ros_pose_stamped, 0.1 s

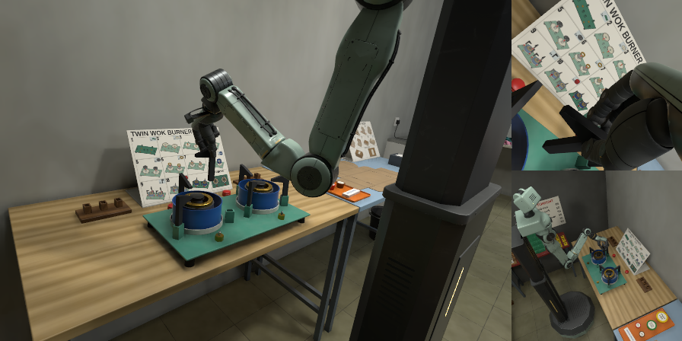R 539 64 257, -1 -37 -93, 100 -7 2, 6, tips 20 44 148, 31 69 150, 7 68 149, -14 52 67. Base. Camera -247 589 503, 70 -65 -30, -66 -75 10
pose: {position: {x: 0.5389, y: 0.0642, z: 0.2574}, orientation: {x: 0.721, y: 0.667, z: -0.131, w: 0.136}}
gripper: {position: 0.0058}
thumb: {thumb_x: 0.0202, thumb_y: 0.0437, thumb_z: 0.1484}
index: {index_x: 0.0313, index_y: 0.0688, index_z: 0.1496}
middle: {middle_x: 0.0074, middle_y: 0.0682, middle_z: 0.1495}
ring: {ring_x: -0.0135, ring_y: 0.0519, ring_z: 0.0670}
base: {forward: 0.0000, left: 0.0000, turn_left: 0.000}

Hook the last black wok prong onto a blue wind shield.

pose: {position: {x: 0.5058, y: 0.0567, z: 0.2534}, orientation: {x: 0.770, y: 0.608, z: -0.147, w: 0.124}}
gripper: {position: 0.0000}
thumb: {thumb_x: 0.0227, thumb_y: 0.0735, thumb_z: 0.1357}
index: {index_x: 0.0278, index_y: 0.0541, index_z: 0.1439}
middle: {middle_x: 0.0065, middle_y: 0.0525, middle_z: 0.1408}
ring: {ring_x: -0.0135, ring_y: 0.0522, ring_z: 0.0671}
